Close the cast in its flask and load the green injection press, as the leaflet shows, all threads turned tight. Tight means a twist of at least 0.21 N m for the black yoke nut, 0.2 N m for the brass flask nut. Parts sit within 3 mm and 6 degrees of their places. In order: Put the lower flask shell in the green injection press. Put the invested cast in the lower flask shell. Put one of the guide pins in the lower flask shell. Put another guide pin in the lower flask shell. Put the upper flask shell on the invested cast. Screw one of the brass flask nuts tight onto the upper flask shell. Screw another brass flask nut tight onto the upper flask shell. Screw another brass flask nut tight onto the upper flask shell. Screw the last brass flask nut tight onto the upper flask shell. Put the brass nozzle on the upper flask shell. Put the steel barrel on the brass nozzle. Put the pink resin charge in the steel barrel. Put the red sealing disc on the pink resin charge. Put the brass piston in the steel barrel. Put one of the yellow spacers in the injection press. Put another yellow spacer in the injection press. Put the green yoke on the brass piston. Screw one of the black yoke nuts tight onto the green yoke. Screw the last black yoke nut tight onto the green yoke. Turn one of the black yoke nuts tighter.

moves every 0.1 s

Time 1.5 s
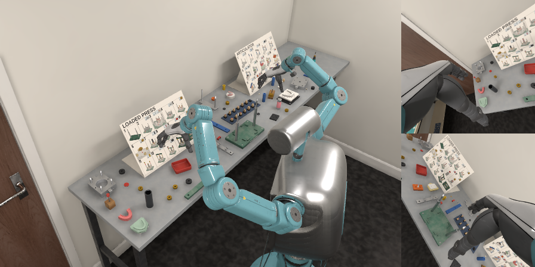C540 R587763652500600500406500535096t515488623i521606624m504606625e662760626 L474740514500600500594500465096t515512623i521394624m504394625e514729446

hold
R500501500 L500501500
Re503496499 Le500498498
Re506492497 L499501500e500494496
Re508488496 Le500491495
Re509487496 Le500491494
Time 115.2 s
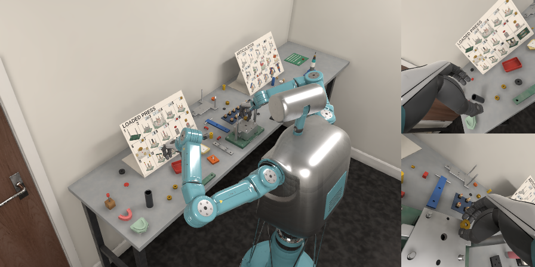C540 R561824668501600500445501584021t515530623i525565624m506566625e645756656 L471771528500600501576500435064t515493625i521415625m504414625e497751445

R501500500500466501500t500501501i499498501
R500499501500488501500i499497500
R500500500500517500500t501505499m500496499e490497502
R500501500500540500500t502518494i499491497m499490496
R499500500500552500500t502520492i498490496m499489495
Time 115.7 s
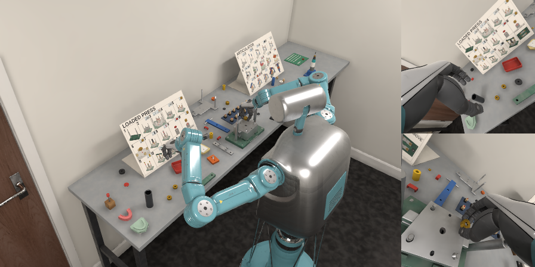C540 R561824668500600500443500582017t515533623i524564625m506564625e646756656 L471772528500600500576500435064t515493625i521415625m504414625e497752445

R499500500500555500500m500491496e451497503
R499499500500555500500t503520493i498488497m500490497
R499499501501554500500t503522492i498486496m500490497
R499499501501554500500i498487496e453504494
R499499500500551500500t503516494i499491497m500493497
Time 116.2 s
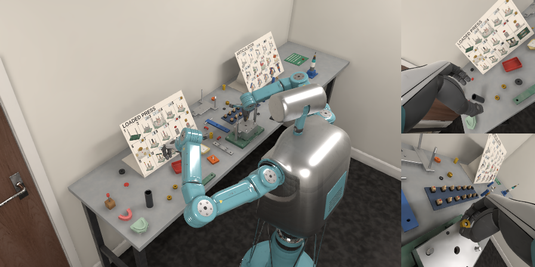C540 R561824668499600500537500593015t514533623i524563625m506562624e621757655 L471771528500600500576500435064t515493625i521415625m504414625e497751445

R500499500500534500500t501506498i500497499m500498499
R500499500500512500500t501500500i500501500m500501500
R500499500500483500500t500499500i499502500m500501500
R501500500500459500500t500499500i499502500m500502500e529491506
R501500500500448500500i500501500
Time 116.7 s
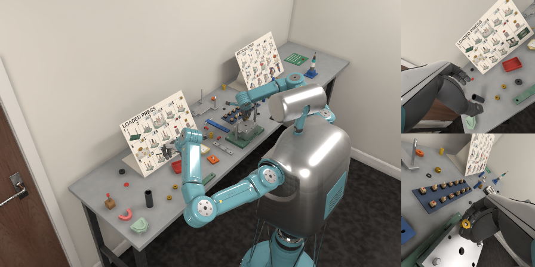C540 R561824668500600500539500592020t514531623i523566625m507565625e621757655 L471771528500600500576500435064t515493625i521415625m504414625e497751445

R501500499500446500500
R501500500500446500500
R501500500500446500500e550498499
R501500500500446500500
R501500500500449501500m500499500
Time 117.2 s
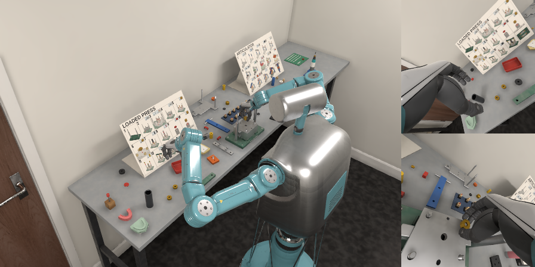C540 R561824668501600500446500584021t514531623i524566625m507566625e645756656 L471771528500600501576500435064t515493625i521415625m504414625e497751444

R501500500500468501500
R500499501500488501500m500499499
Rm500499499
hold
hold
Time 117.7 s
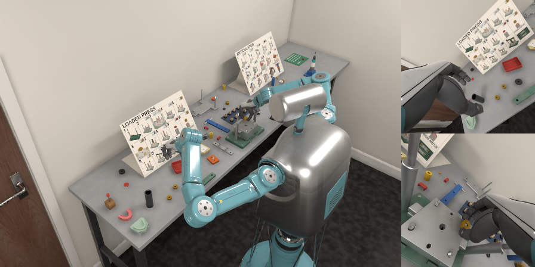C540 R561823668500600500424500565021t514530623i524566625m507565624e651757655 L471772528500600500576500435064t515493625i521415625m504414625e497751444

R501500501500498500500t501498501i500499500m500501501
R501500501499500499500t502507499i499495499m500497500
R500501500499519499500t502514496i499492498m499494498
R499501499500541500500t502517495i499491498m499492497e471497505
R499500499500552500500t502516494i499491497
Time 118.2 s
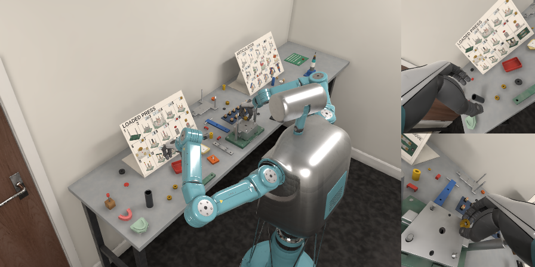C540 R562824668500600499444501583016t514533623i524564625m506564624e646756656 L471771528500600500576500435064t515493625i521415625m504414625e497751445

R499500500501554500500t503518494i498489497m500492497
R499500500501554500500t503519493m500491497e448499500
R499500501501555500500t503520493i498489497
R499500501500555500500
R499500501500551500500t503515495i499492498m500495498e457505492
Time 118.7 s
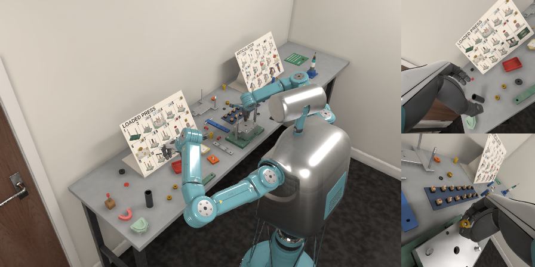C540 R561824668499600500537501593015t514533623i523563625m506562624e622757655 L471771528500600500576500435064t515493625i521415625m504414625e497751445

R500500500500534499500t501505498i500498499m500498499
R500500500500513499500t501500500i500501500m500501500
R500500501500484500500t500499500i500502500m500501500
R501500500500460500500t500499500i500502500m500502500
R501500500500448500500
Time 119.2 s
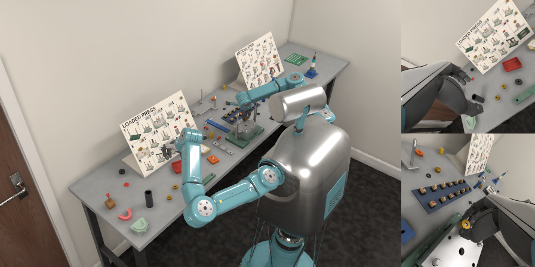C540 R561824668500600500540500592019t514530624i524565625m506564625e621757655 L471772528500600500576500435064t515493625i521415625m504414625e497751445

R501500500500446500500e546494505
R501500500500446500500
R501500499500446500500
R501500500499445500500
R501500500499449500500t501501501i500498500m500499501e540501495
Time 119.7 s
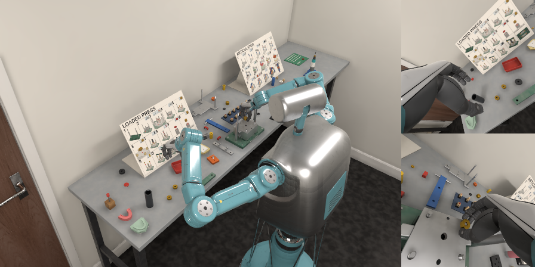C540 R561824668501600500446501584021t514530624i524566625m506565625e645757656 L471771528500600501576500435064t515493625i521415625m504414625e497751445

R501499501500466501500t501502500i500499500m500499500
R500499501500488501500t502511497i499494498m500495498
R500500500500517500500t503519493i499490497m500491496
R499500499500541500500t502519493
R498500500500552500500t502519493i498490497m500491496e459497505
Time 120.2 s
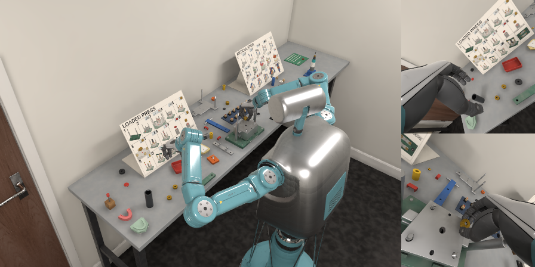C540 R562824668500600499444501583016t515533623i524564625m506564624e646757656 L471771528500600500576500435064t515493625i521415625m504414625e497752445

R498499500500554500500
R499499501501555500500t503520493i498490497m499490497e449498500
R499500501501555500500m499491497
R499499501500555500500e452503494
R500499501500551500500t502514495i499494498m500495498
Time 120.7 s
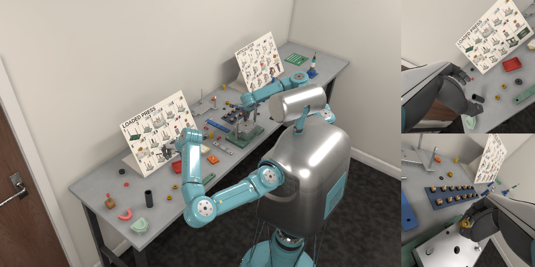C540 R561824668499600499537501593015t514533623i523563625m506563624e622757655 L471772528500600500576500435064t515493625i521415625m504414625e497751445

R500499501500535499500t501505499i500498500m500498500
R500499501500513499500t500499500i500501500m500501500
R501500500500483500500t500499500i500501500m500501500
R501500500500459500500t500499500i500502500m500501500e530492506
R501500500500448500500m500501500
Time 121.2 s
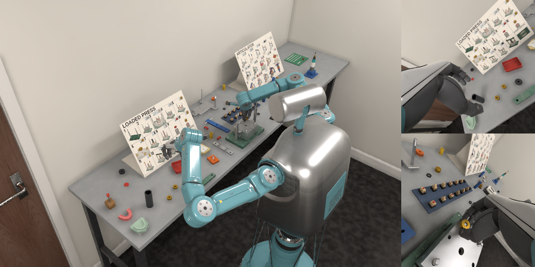C540 R561824668500600499539501592020t514530624i524565625m506564625e621757655 L471771528500600500576500435064t515493625i521415625m504414625e497751445

R501500500500446500500
R501500499500446500500i500499500e549498502
R501500500500446500500t500501499
R501500500500446500500
R501500500500449500500t501501500i500501500m501498500
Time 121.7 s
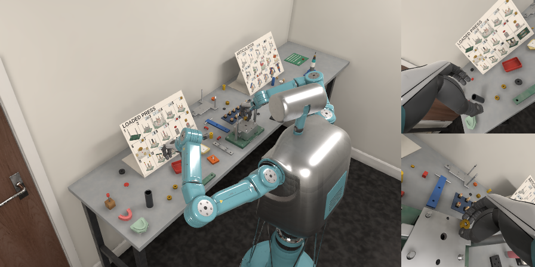C540 R561824668501600500446501584020t514531623i524566625m506565625e645757656 L471771528500600500576500435064t515493625i521415625m504414625e497751444

R501500500500466501500t501503500i500498500
R500500500499488501500t502515496i499492498m500492497
R500500500499517500500t503527489i498486495m499487494e489496502
R499500500500540500500i498486495m499487494
R499500500500552500500t503521492i498489496m500488495
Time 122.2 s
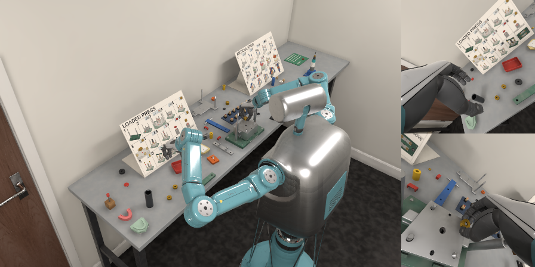C540 R561824668500600499443501582015t515534623i524563624m506564624e646756656 L471772528500600500576500435064t515493625i521415625m504414625e497751445

R499499500500555500500t502516495i498492498m500490497e451496503
R499499501500555500500t503518494i498491498
R499499501501554500500m499490496
R500500501501554500500t502516494i499493498m500491496e453504494
R500500501501551500500t502511497i499495499m500495498
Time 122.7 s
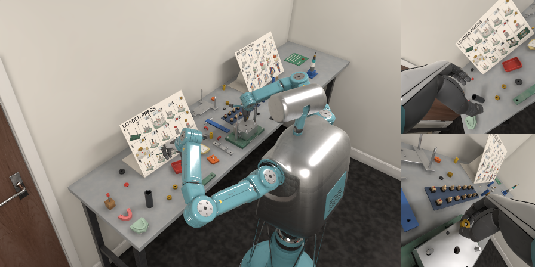C540 R561824668499600499537501593015t515533624i524563625m506563625e621757655 L471771528500600500576500435064t515493625i521415625m504414625e497751445

R500500500500534500500t500504499i500498500m500498500
R501500500500512500500t500499500i500501500m500501500
R501500500500483500500i500501500m500501500
R501500500500460500500t500499500i500502500m500502500
R501500500500448500500t500499500i500502500m500502500e542493507
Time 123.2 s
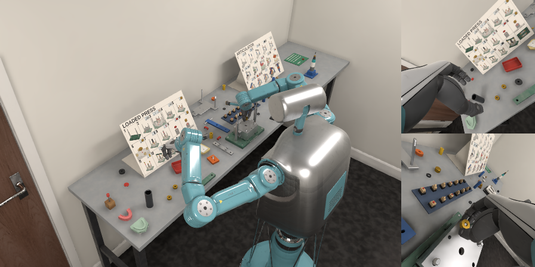C540 R561824668499600499540501592020t515530624i524565625m506565625e621757655 L471772528500600500576500435064t515493625i521415625m504414625e497751445

R501500500500445500500m500501500
R501500499500445500500
R501500499500446500500i500499500e550499499
R501500500500446500500t500498500i500499500
R501499501500449501500t501501501i500497500m500497500
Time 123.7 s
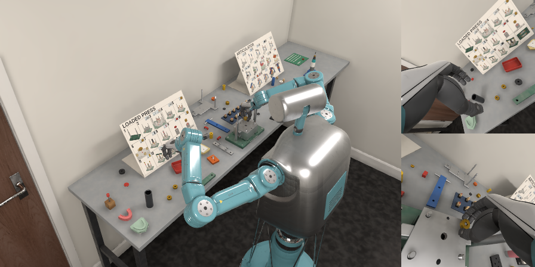C540 R561824668501600499446501584022t514529624i524566626m506566625e645756656 L471771528500600501576500435064t515493625i521415625m504414625e497752445

R500499501500465501500t501502500i500498500m500499500
R500499500500487501500t502512497i499494498m500495498
R499500499499517500500t502520493i498490496m500491496e490497502
R499500499499541500500t502517494i498491497
R499499500500552500500t502514495m500492497
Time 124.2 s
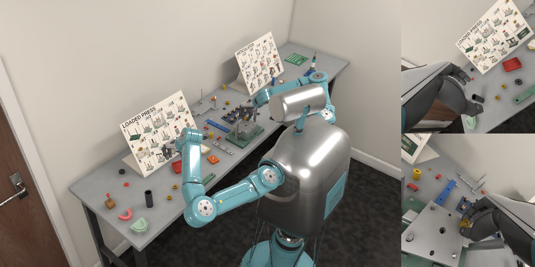C540 R561824668501600499444501583015t515534623i524564625m506564625e646756656 L471771528500600500576500435064t515493625i521415625m504414625e497751445

R499499500501554500500t502515495i498491498m500492497e452497503
R499499501501555500500
R499499501501555500500e450500497
R500499501501555500500t502514495i499493497m500494497
R500499501501551500500t502510497i499495498m500496498
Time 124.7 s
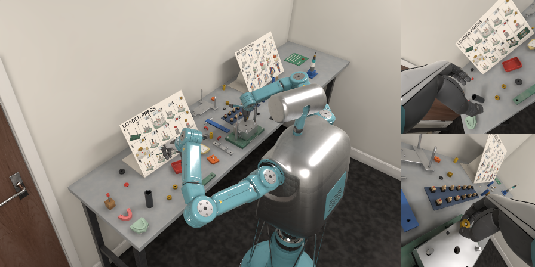C540 R561824668499600500538501593015t514533623i524563625m506563624e621757655 L471772528500600500576500435064t515493625i521415625m504414625e497752445

R500499500500534500500t501504499i500499500m500498500
R500499500500512500500t501500500i500501500m500501500
R501499500500483500500t500499500i500501500m500501500e510493502
R501500500500459500500t500498500i499502500m500502500
R501500500500448500500m500501500
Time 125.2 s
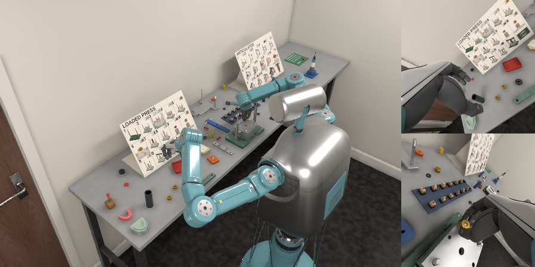C540 R561824668499600500540501592020t515530624i524565625m506566625e621757655 L471771528500600500576500435064t515493625i521415625m504414625e497751445

R502501500500446500500i500501500
R501500500500445500500m500499500e549497502
R501500499500445500500
R501500499500445500500
R501500500500449500500
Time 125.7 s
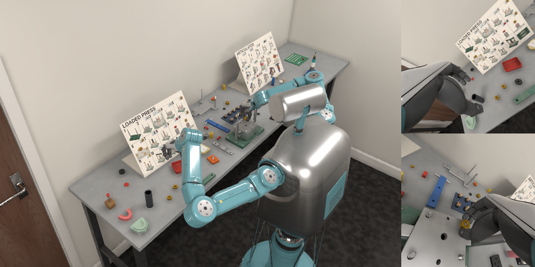C540 R561824668501600500446501584021t514530624i524566625m506565625e645757656 L471771528500600501576500435064t515493625i521415625m504414625e497751445

R500500501500467501500e523499496
R500499500
hold
R500500500
Rm500499499
